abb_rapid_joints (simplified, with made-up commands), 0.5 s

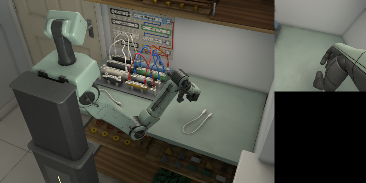R joints 40 28 112 11 -111 4, 553 -305 110, -1 21 -98, 83 -55 -13, 13, tips 22 34 129, 23 79 130, 8 52 89, -13 48 80. Torso joints 557. Base. Camera -666 -654 1249, 67 36 -65, 44 -90 -4
MoveAbsJ [39.7,27.9,112.3,11.4,-110.6,4.4], v10, fine, tool0;
g_MoveTo 13.1;
Set_thumb [22.3,33.6,128.6];
Set_index [23.1,79.3,130.3];
Set_middle [8.2,52.4,89.0];
Set_ring [-13.4,48.5,79.9];
Set_torso [556.8];
Set_base [0.0,0.0,0.0];

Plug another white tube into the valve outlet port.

MoveAbsJ [38.5,27.9,110.9,-0.4,-108.8,20.8], v100, fine, tool0;
g_MoveTo 13.0;
Set_thumb [22.3,33.8,128.6];
Set_index [23.0,79.1,130.3];
Set_middle [8.2,52.5,89.2];
Set_ring [-13.4,48.5,79.8];
